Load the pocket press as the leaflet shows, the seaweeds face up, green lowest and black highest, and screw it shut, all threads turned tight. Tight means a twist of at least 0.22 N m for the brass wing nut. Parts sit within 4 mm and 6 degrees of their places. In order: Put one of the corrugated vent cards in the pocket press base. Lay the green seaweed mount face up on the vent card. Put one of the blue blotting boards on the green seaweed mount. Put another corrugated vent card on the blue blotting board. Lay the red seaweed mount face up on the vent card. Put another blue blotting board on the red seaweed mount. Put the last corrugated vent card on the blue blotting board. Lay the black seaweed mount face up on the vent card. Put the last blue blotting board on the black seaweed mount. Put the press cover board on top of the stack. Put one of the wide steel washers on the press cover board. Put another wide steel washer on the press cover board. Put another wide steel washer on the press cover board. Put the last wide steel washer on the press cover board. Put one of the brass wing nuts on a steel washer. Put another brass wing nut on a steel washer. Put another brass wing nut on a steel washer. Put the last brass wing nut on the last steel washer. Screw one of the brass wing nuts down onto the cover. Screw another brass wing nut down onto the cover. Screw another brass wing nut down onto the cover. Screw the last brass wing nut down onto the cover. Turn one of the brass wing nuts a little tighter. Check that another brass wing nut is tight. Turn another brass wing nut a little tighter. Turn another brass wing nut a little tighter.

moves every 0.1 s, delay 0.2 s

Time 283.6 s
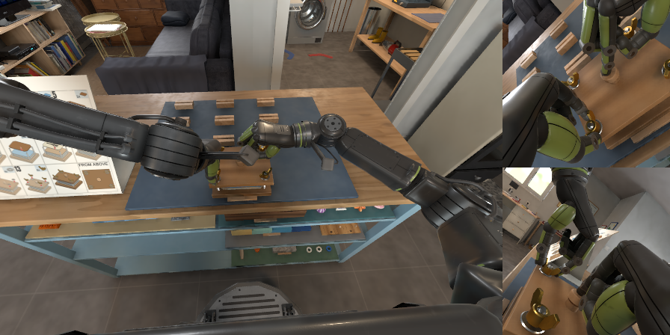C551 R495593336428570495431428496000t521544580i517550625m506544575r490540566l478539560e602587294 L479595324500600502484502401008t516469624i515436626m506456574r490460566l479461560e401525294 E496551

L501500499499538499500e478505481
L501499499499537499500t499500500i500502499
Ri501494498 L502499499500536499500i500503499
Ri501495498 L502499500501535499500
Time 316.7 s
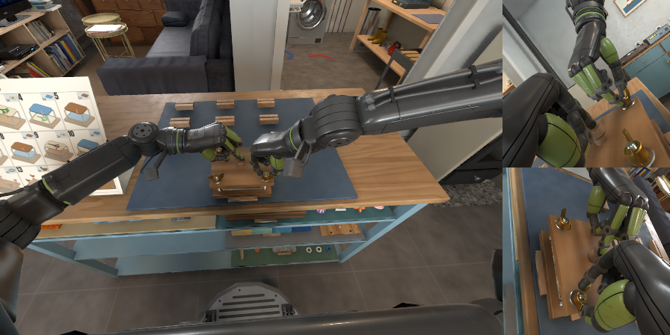C551 R509596324498600500416498555006t505531623i518560625m507544571r490541563l479539557e601522299 L492594338571570506430571496000t521456581i517451625m507456574r490459566l478461559e391582282 E496551

hold
R500500500500500500500
Li500504498
hold
hold
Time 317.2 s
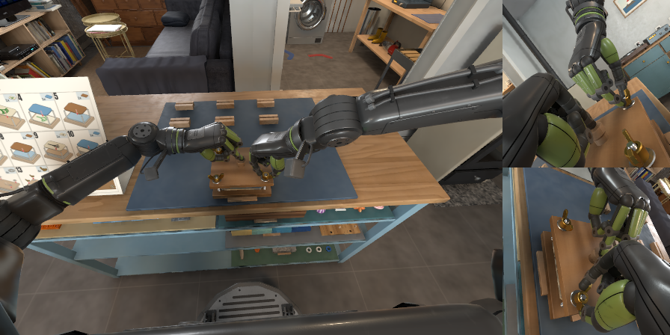C551 R509596324497600499415498553006t504530623i517560625m507544572r490540564l479539558e601522299 L492594337571570506430571496000t521456581i517451625m507456574r490459566l478461559e391581282 E496551

R502499502502494498500m500500501r500500501l500500501 Li500503498
R502499504502482498500t511501501i499503501
R502499505501475499500t510499501i498504501m500500502r500500502l500500501e507519503
R502498505500471500500t508498501i499505501l501500501e511538507 L501508500i500503498
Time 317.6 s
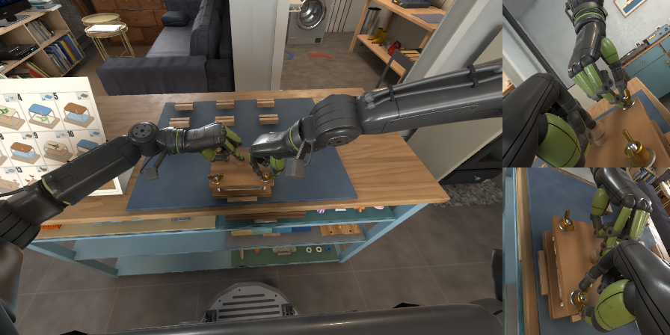C551 R509596324499600500411499546006t506530624i517560625m507544572r490540564l478539558e601522299 L492594337571570506430571496000t521456581i517451625m507456574r490459566l478461559e391581282 E496551

R502498504500467500500t506498500i498506501e507547510
R501497503500465500500t504498500i498506500e500546512 Li500503499
R500494501500468501500t501499500
R500490500500473501500i499502500 Li500502499
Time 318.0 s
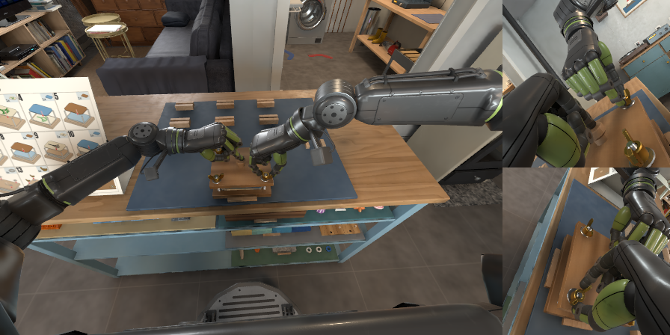C551 R509596325499600500400499509010t514529625i516564625m507544574r490540566l479539559e604534302 L492594337571570506430571496000t521456581i517450625m507456574r490459566l478461559e391582282 E496551

R500489499500479500500i500500501 L501508499
R500489500500484500500t499503500i500496500
R500492504499487500500t500510498i501492498m500500499r500500499
R500495508499487499500t500502499i501497499m499500500r500499500
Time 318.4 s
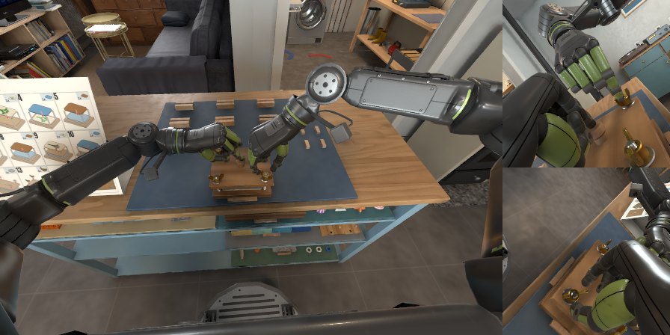C551 R509593325498600500405499469013t516527625i515567626m507544574r490540566l479539559e601543306 L492595337571570506430571496000t521456581i517449625m507456574r490459566l478461559e391582282 E496551

R499496513500483500500t501508498i502491498m500500499r500500499l500500499
R499496518500479500500t500497501i500503501m500500501r500500501l500500501e473500515
R499496523500473500500t500504499i500496499m500500499r500500499l500500499e464500518
R498497527500468499500t500496501i499504501m500500501r500500501l500500501e455502519
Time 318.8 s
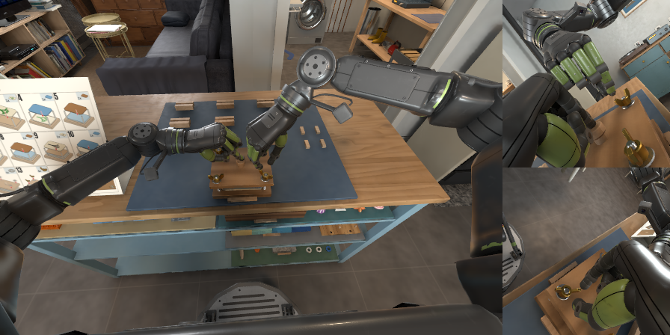C551 R509590330498600499416498446002t516534623i516559624m506544573r490540565l479539559e592544311 L492595337571570506430571496000t521456581i517449625m507456574r490459566l478461559e391582282 E496551

R498500527500466499500e449502518
R498501525500468500500t499496501e449499514
R499502522501472500500
R500502518501478500500
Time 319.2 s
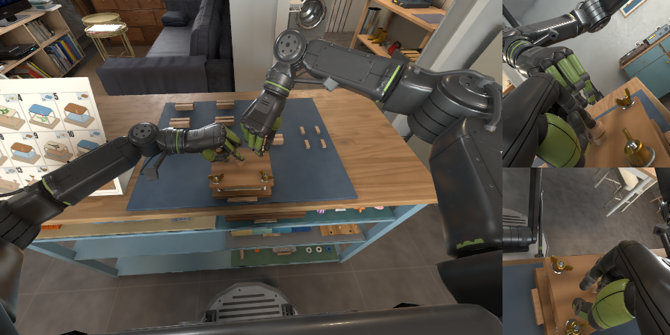C551 R508590339499600498444498417005t516532624i516561625m506544574r490540566l479539560e577545317 L492595337571570506430571496000t521456581i517449625m507456574r490459566l478461559e391582282 E496551

R501502513501484499500
R500502509501489499500
hold
R501500501500498500500
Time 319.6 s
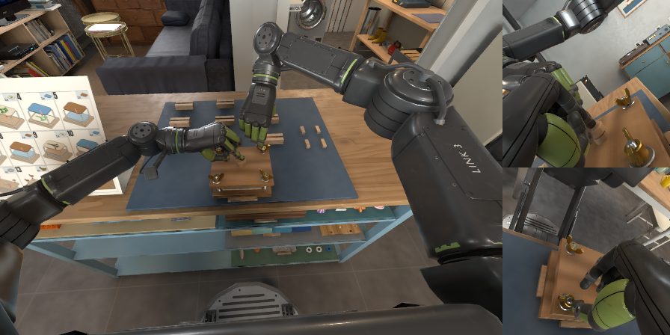C551 R508590348499600498476498403007t515531624i516562625m507544574r490540566l479539560e559545320 L492594337571570506430571496000t521456581i517449625m507456574r490459566l478461559e391581282 E496551

hold
hold
hold
R501504500500502500500
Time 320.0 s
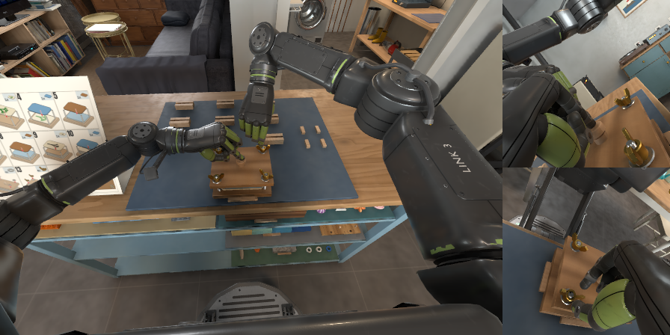C551 R508591349500600498480498402007t515531624i516562625m507544574r490540566l479539560e558545320 L492594337571570506430571496000t521456581i517449625m507456574r490459566l478461559e391581282 E496551

R502508501500503500500
R502511501500507500500
R502512500500513500500
R501508500501530500500e532503497
R501503500501546500500e549500493
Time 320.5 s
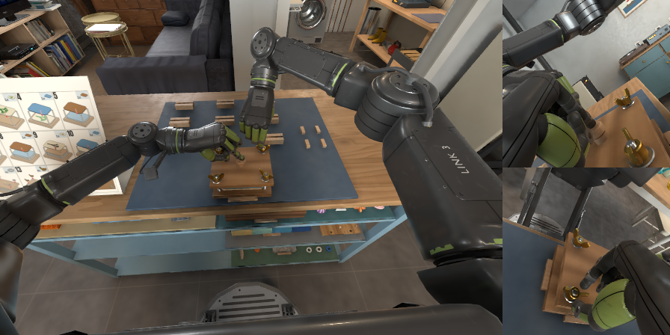C551 R508594349500600498475498403007t515531624i516562625m507544574r490540566l479539560e559547320 L492594337571570506430571496000t521456581i517449625m507456574r490459566l478461559e391581282 E496551

R503500500500548501500
R502499499500542502500
R501499500501539501500i499499500 Li500503498
R500499501501538501500e533492487
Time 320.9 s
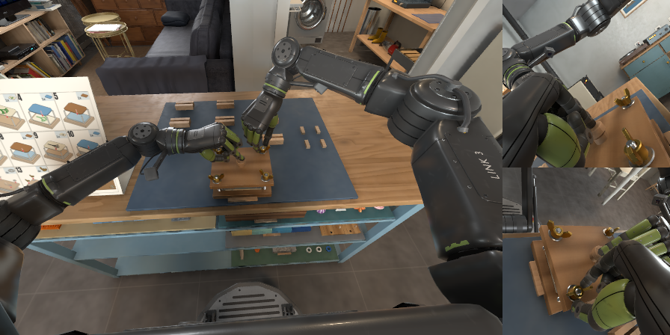C551 R508597349500600499428499431008t515531624i516564625m507544574r490540566l479539560e576548318 L492595337571570506430571496000t521456581i517449625m507456574r490459566l478461559e391582282 E496551

R501499501501538501500
R501499500500538501500
R501499500500538501500e522482486
R501500501500538500500
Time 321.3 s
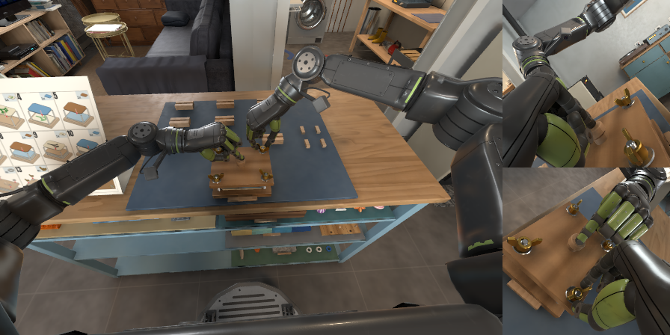C551 R508596349499600500402499480008t515531624i515563626m507544574r490540566l479539560e591545312 L492594337571570506430571496000t521456581i517449625m507456574r490459566l478461559e391581282 E496551

R501499501501537500500t501500500
R500499500501536500500
R501499500500535501500
R500499500500534501500t501501500e496490500
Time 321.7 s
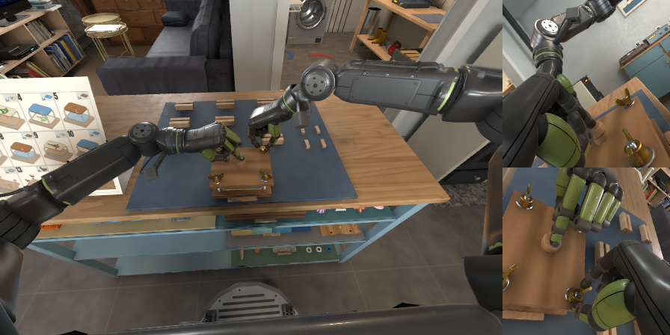C551 R508596349500600501409499541008t515530624i515563626m507544574r490540566l479539560e597534306 L492594337571570506430571496000t521456581i517449625m507456574r490459566l478461559e391582282 E496551

R500499500500536500500t501502500
R500499501500537501500
R500498501501538501500
R500498501501539500500t502504499
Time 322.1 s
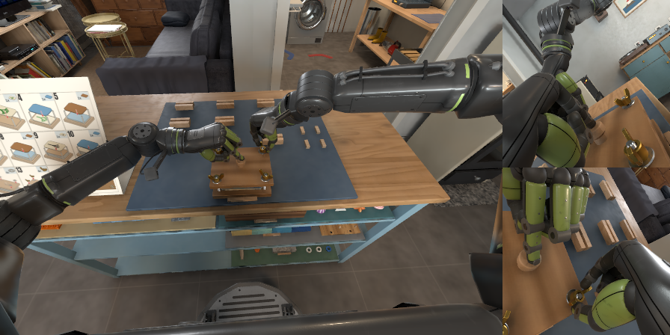C551 R508597349500600501435500576010t514529625i515563626m507544574r490540566l479539560e595531307 L492595337571570506430571496000t521456581i517449625m507456574r490459566l478461559e391582282 E496551

R500499500501539500500e469492512
R499499500501538500500t503505499
R499498500500538500500t504506499
R499499500500538501500e464496510
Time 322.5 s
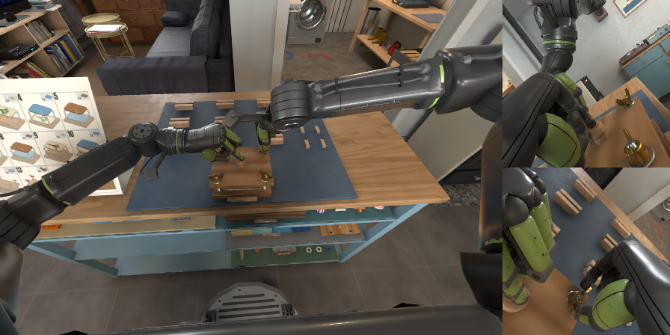C551 R508596349500600501485499599010t513528625i515563626m507544574r490540566l479539560e586528311 L492594337571570506430571496000t521456581i517449625m507456574r490459566l478461559e391582282 E496551

R499499500500538501500t505507499
R499498500500538500500e462495506
R498499500500535500500t506507499
R498498501500530500500
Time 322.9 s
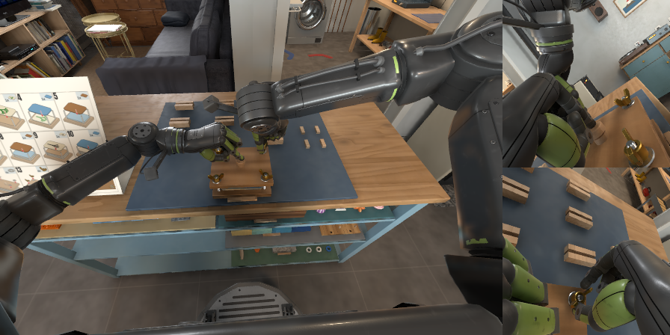C551 R509596349500600502539498592010t513529625i515563626m507544574r490540566l479539560e572527315 L492594337571570506430571496000t521456581i517449625m507456574r490459566l478461559e391581282 E496551

R499499501499521501500t506506499
R500499501
Rt507505499
Rt508505499
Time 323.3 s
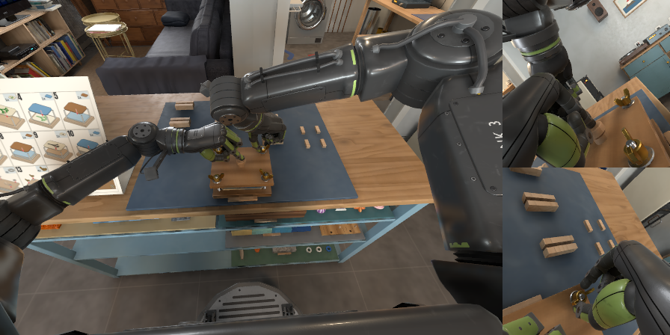C551 R508596349502600501574498568007t512531624i515563626m507544574r490540566l479539560e561527317 L492594337571570506430571496000t521456581i517449625m507456574r490459566l478461559e391581282 E496551

Rt509505499
R500499501500487500500t509501499i500503500e508494498
R500498502499467500500t509501499
R500496502499453500500t509500499
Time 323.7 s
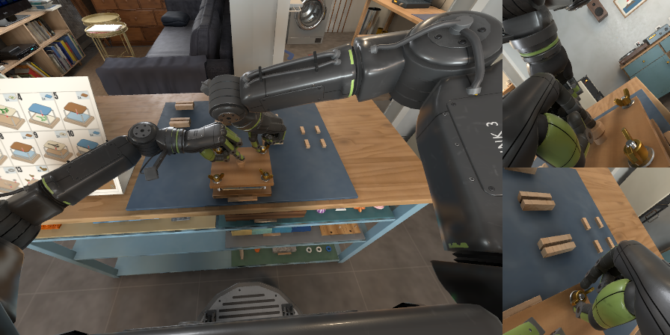C551 R508596349501600501573498568007t513531624i515563626m507544574r490540566l479539560e561527317 L492594337571570506430571496000t521456581i517449625m507456574r490459566l478461559e391582282 E496551

R501495501499449500500t507501499e546496488
R501494500499448500500e548498485
R501494500499448500500t501501499e548504484
R501495500500450500500t497499500e544507484
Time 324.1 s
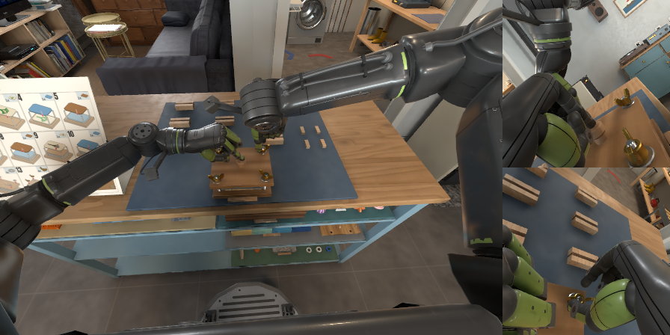C551 R508595349501600501515499599010t521529624i515566626m507544574r490540566l479539560e575525314 L492594337571570506430571496000t521456581i517449625m507456574r490459566l478461559e391581282 E496551

R501496500500454501500t494498501e534506485 Li501504498
R501496499499456501500t494498501e525503487
R501496500499460500500
R500496500499464500500
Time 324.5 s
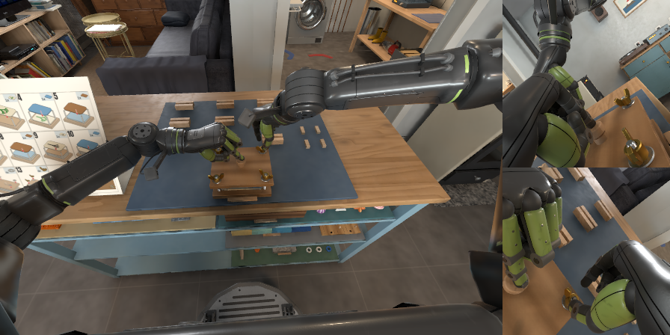C551 R508593349500600502447499585011t518529624i515566626m507544574r490540566l479539560e592526307 L492594337571570506430571496000t521456581i517449625m507456574r490459566l478461559e391582282 E496551

R500497500499465501500t499501500i500498500
R500499500500464501500t500509498i501491498m500500499r500500498l500500499 Li500504498
R501500500500462500500t500502500i500498500m500499500r500500499l501500500
R500500499500459499500t501510498i501490497m500500498r500500498l500500498
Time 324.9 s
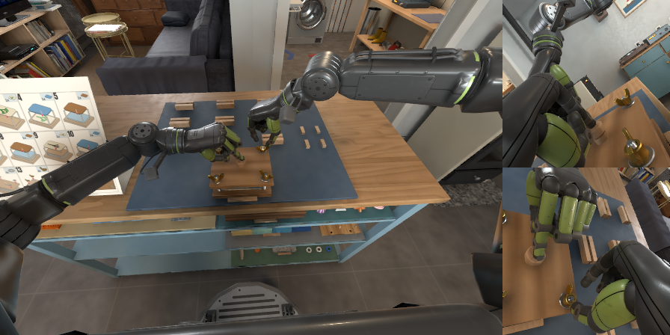C551 R508592349499600500411499545011t515529624i515565626m507544574r490540566l479539560e597531305 L492594337571570506430571496000t521456581i517449625m507456574r490459566l478461559e391582282 E496551

R499500499500454500500t500501500i500498500m499500500r500500501l501500500
R500499499500450500500t500497501i500503501l500500501
R500499500500448500500m500500501l500500501e459513520
R499499500500448500500i499505501
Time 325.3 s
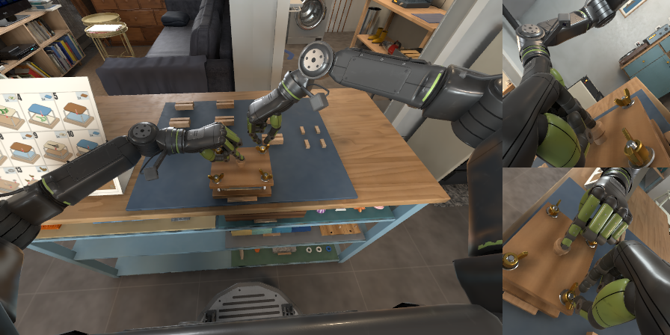C551 R508592349499600500401499484000t516536623i516557624m506544573r490540565l479539559e593542310 L492594337571570506430571496000t521456581i517449625m507456574r490459566l478461559e391582282 E496551

R499499499500448500500i499502500
R500501498500447499500e443498513
R501504499501448498500
R501503500501458499500
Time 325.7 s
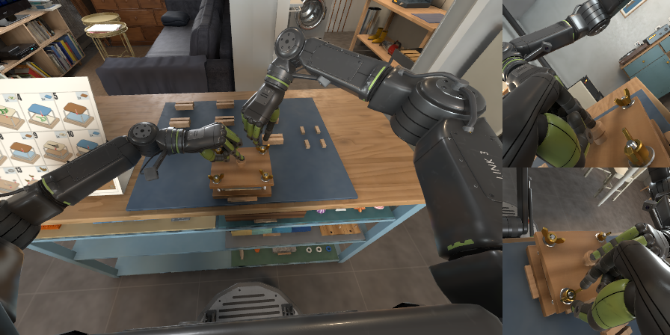C551 R508592349498600498448498415008t515530624i515563625m506544574r490540566l479539560e568546319 L492594337571570506430571496000t521456581i517449625m507456574r490459566l478461559e391581281 E496551

R501502500500478499500
R502500500
hold
R502499500501500499500
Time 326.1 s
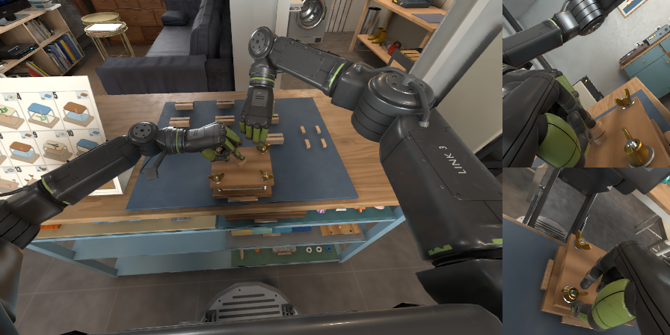C551 R508593349499600498484498401008t515530624i515563625m506544574r490540566l479539560e557546320 L492594337571570506430571496000t521456581i517449625m507456574r490459566l478461559e391581282 E496551

R501502500501503499500
R501508499500509500500
R502510500500521500500
R502506500501539500500e540503497
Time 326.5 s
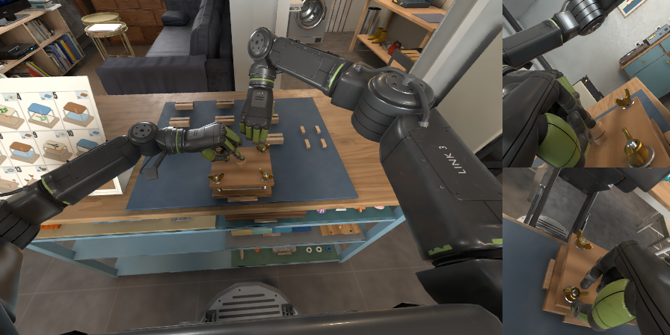C551 R508594349500600499481499402008t515530624i515563625m506544574r490540566l479539560e557546320 L492594337571570506430571496000t521456581i517449625m507456574r490459566l478461559e391581282 E496551

R502502500501548501500e551500493
R502500500500546501500
R501500500500541501500
R500499502501539501500i500498500e539495486
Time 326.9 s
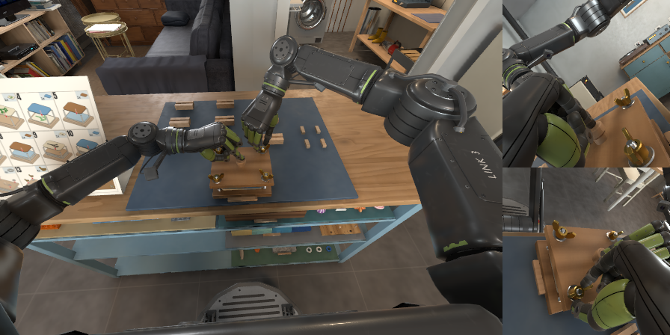C551 R508596349500600499432499427009t515530624i515564626m506544574r490540566l479539560e572547319 L492594337571570506430571496000t521456581i517449625m507456574r490459566l478461559e391581282 E496551

R500499503501538501500t500501500
R500500504501539501500t503502500 L501508499
R500500501500496500500t507503500i497498499
Rt512504500
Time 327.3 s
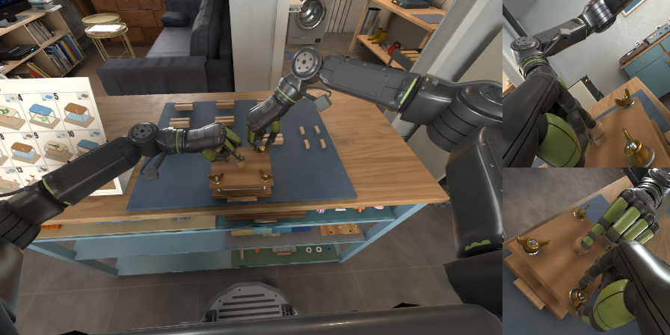C551 R508597348500600499404499473010t507529624i518563626m506544574r490540566l479539560e588547314 L492595338571570506430571496000t521456581i517450625m507456574r490459566l478461559e391582282 E496551

Rt514503500i497497499
Rt512505500 L501508499
R501499502501501500500t513506499
R500500503501499500500t514503499i497501499e499496500 L501507499
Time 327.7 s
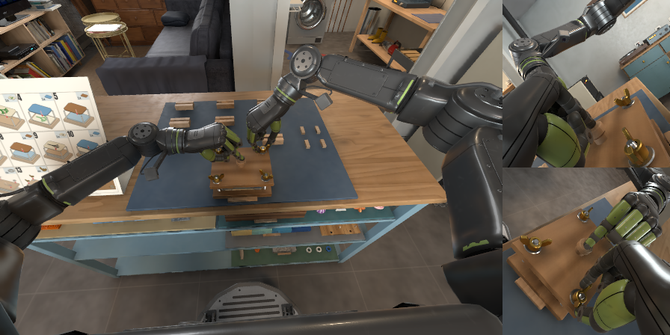C551 R509596347500600498407499462010t509528624i516563626m506544574r490540566l479539560e587548314 L492595337571570506430571496000t521456581i517449625m507456574r490459566l478461559e391582282 E496551

R499500504501484501500t515503499i497501499e485500506 L500501499499500501500
R499500506501466501500t516503499i497502499e466503513 L497493498499499502500e499498500
R499499506501456501500t514502500e453503515 L486485496496494508500e482476494
R499497503501454501500e450499512 L472480494494488514500e470455487
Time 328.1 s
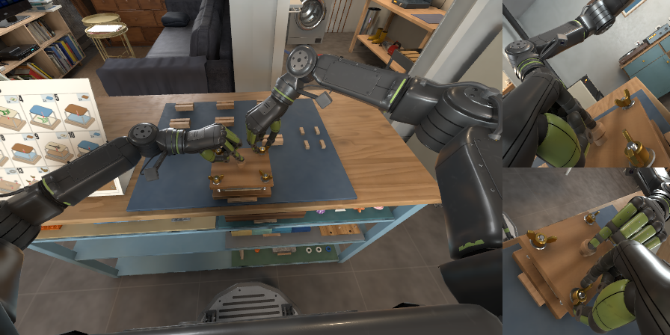C551 R508597348499600499420498440010t516530624i515565625m506544574r490540566l479539560e580549316 L491594337570571506429570495000t521456581i517453624m507456574r490459566l478461559e390581281 E496551

R498493500501461500500t501500500i499500500 L463477492493484517500i500499500e468443481
R499490498500471500500t493503499i501495499m500500499r500500499l500500499 L461478490491483519500e473446477
R501488498500479500500t491498500i500499500m499500500r499500500l501500500 L461478490491482520500i500499500e480450477
R502487499500484500500t493491501i500506501 L462479491491482520500
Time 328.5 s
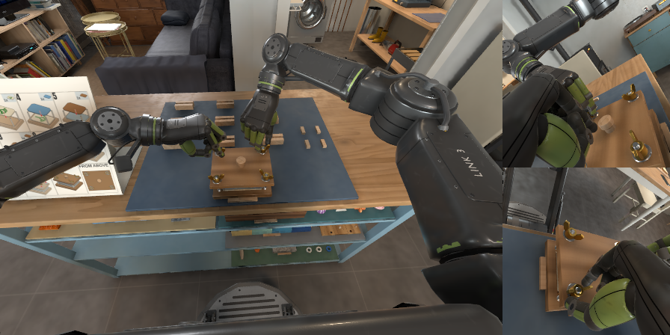C551 R508595349499600499460498408010t524530624i515566625m506544574r490540566l479539560e566548319 L479586334553584510420554475000t521457581i518455623m507456574r490459566l478461559e381565276 E496551

R503482498t496479501i500519501m500500501 L461479492490482521500i500499500
R504477497501500499500t498470500i499529500 L461479493490482521500
R512480494501511499500t499467499i500533498 L465482494491483519500
R521483491500521500500t500475499i500523498r501500500e543493494 L470484495493486516500i500499500
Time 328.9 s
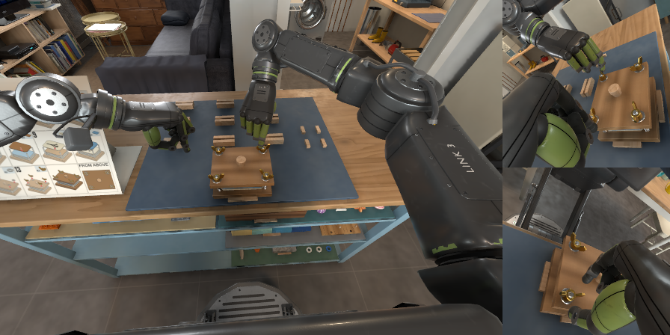C551 R509587349499600499476499403035t515513625i515582626m506544574r490540566l479539560e560544319 L458577331520598507419521445000t521457581i518456623m507456574r490459566l478461559e374544265 E496551

R529485487500528500500i501512498e558494488 L478487496494489513500
R531484485500532500500e561493482 L486491497496493509500
R532484484500534500500t500499500e561495476 L493496497498497505500
R532484485500534501500e558495471
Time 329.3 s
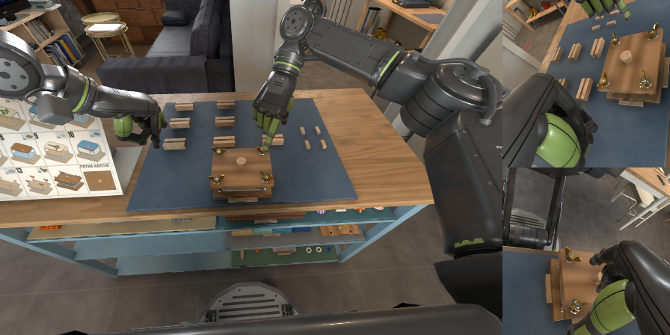C551 R518582345500600500447500415071t515488623i515606624m506544574r490540566l479539560e576542317 L448573329503600501428502431000t521457581i518456623m507456574r490459566l478461559e374540263 E496551

R532484485500534500500e554495467
R532485485500533500500e548496465
R528486487500529500500e540495465
R524488488500525500500
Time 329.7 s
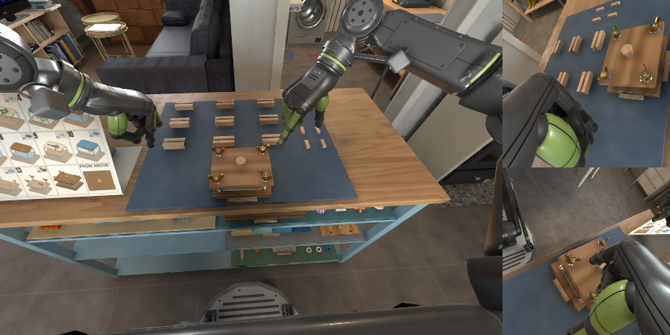C551 R531575339500600500413500452072t515488623i515606624m506544574r491540566l479539560e601539305 L446572328500600500428500430000t521457581i518456623m507456574r490459566l478461559e373539263 E496551

R518491491500519500500
R512493494500512500500
R506496497500506500500
hold
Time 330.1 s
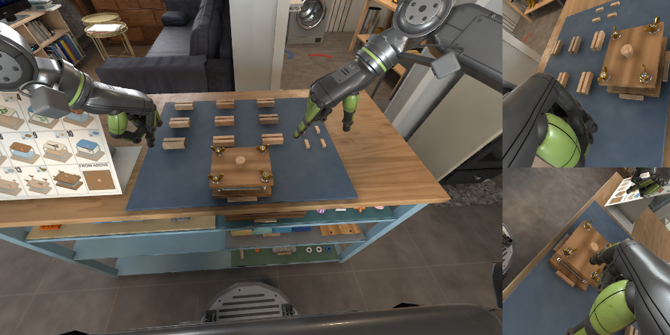C551 R540571335500600501401500483072t515488623i515606624m506544574r491540566l479539560e615538292 L446572329500600500428500430000t521457581i518456623m507456574r490459566l478461559e373539264 E496551

hold
R500499499500500500500
hold
hold
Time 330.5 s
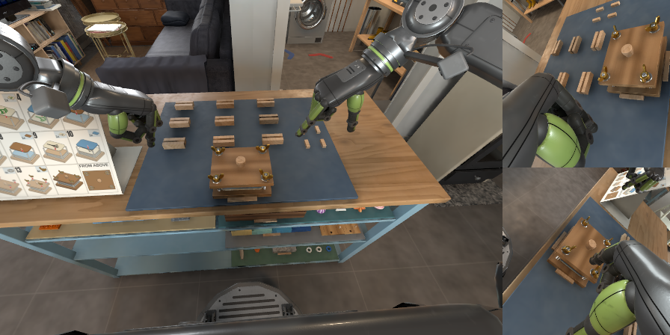C551 R541570334500600501401500486072t515488623i515606624m506544574r491540566l479539560e616538290 L446572329500600500428500430000t521457581i518456623m507456574r490459566l478461559e374539263 E496551

hold
hold
hold
hold
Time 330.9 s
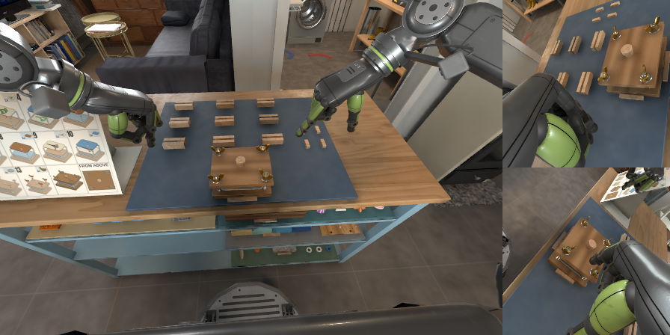C551 R541570334500600501401500487072t515488623i515606624m506544574r491540566l479539560e617538290 L446572329500600500428500430000t521457581i518456623m507456574r490459566l478461559e374539263 E496551

hold
hold
hold
hold
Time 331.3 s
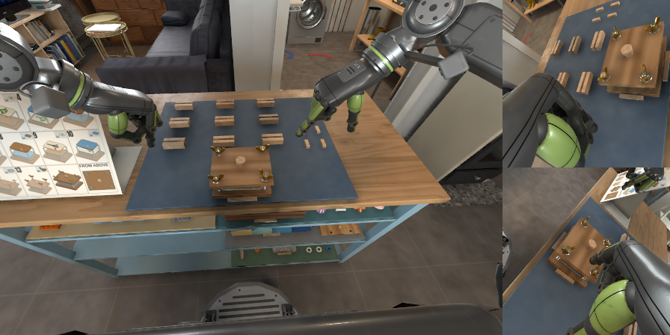C551 R541570334500600501401500487072t515488623i515606624m506544574r491540566l479539560e617538290 L446572329500600500428500430000t521457581i518456623m507456574r490459566l478461559e374539263 E496551

done
